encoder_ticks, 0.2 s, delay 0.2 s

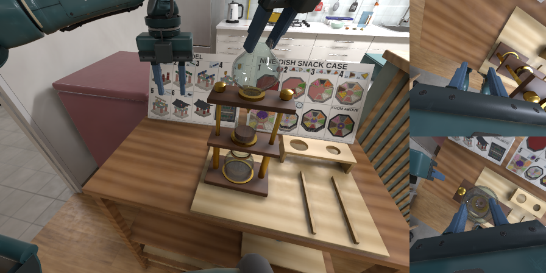R joints 131 17 -100 77 -60 78 18, 500 3 408, 31 29 -91, 68 -73 0, 45. L joints 115 36 -97 83 -71 101 -120, 503 196 292, 0 0 -100, 23 -97 0, 42. Torso joints 384. Base. Camera 112 20 492, 75 18 -64, 23 -97 0
3538,2246,915,2929,1367,2934,2249,45,3358,2462,946,2987,1240,3193,681,42,384,0,0,2048

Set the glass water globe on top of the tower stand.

3540,2244,913,2930,1364,2936,2250,62,3358,2462,946,2987,1240,3193,681,42,384,0,0,2048
